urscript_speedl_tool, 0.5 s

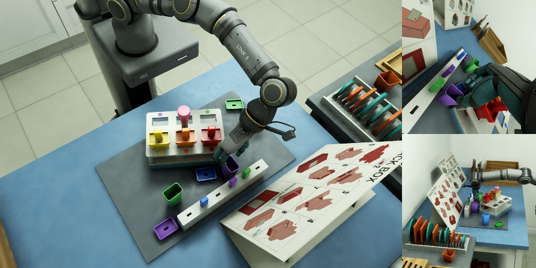R 88 663 312, 0 100 -1, -86 -1 -51, 34, tips 13 16 105, 18 62 105, 3 63 105. Base. Camera 785, 1 87 50, 100 -2 0

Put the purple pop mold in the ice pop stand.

speedl(in_tool([0.002, -0.001, 0.019, 0.00, -0.01, -0.01]), a=5)
rq_move(139)
set_thumb([0.000, 0.000, 0.000])
set_index([0.000, 0.000, 0.000])
set_middle([0.000, 0.002, 0.000])
set_base([0.000, 0.000, 0.000])
